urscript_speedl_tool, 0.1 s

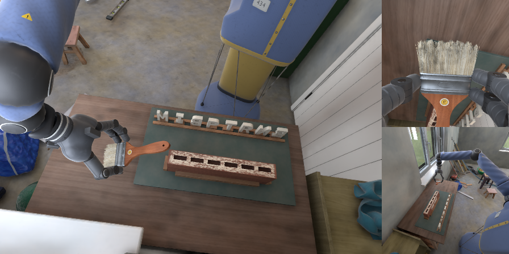R -161 563 192, 44 90 3, -7 0 100, 70, tips 0 -46 176, 15 46 178, -15 46 178. Base. Camera 736, 8 89 45, 100 -8 0

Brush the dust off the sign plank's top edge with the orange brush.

speedl(in_tool([-0.154, 0.012, 0.087, 0.45, -0.56, 0.62]), a=5)
rq_move(162)
set_thumb([0.000, 0.000, 0.000])
set_index([0.000, 0.000, 0.000])
set_middle([0.000, 0.000, 0.000])
set_base([0.001, 0.000, 0.01])
